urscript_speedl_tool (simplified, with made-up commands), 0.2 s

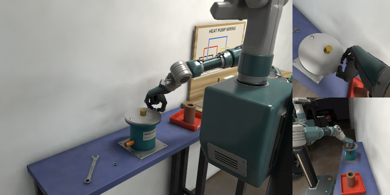R 50 478 1023, -1 100 1, -80 -1 61, 9, tips 18 29 107, 18 63 108, 7 44 64, -10 42 57, -22 41 52. Camera 1407, 1 38 93, 100 -2 0

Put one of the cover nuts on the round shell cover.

speedl(in_tool([0.004, 0.006, 0.005, 0.01, 0.01, -1.47]), a=5)
rq_move(226)
set_thumb([0.000, 0.000, 0.000])
set_index([0.000, 0.005, 0.000])
set_middle([0.000, -0.007, 0.020])
set_ring([0.000, -0.004, 0.020])
set_little([-0.004, -0.003, 0.023])
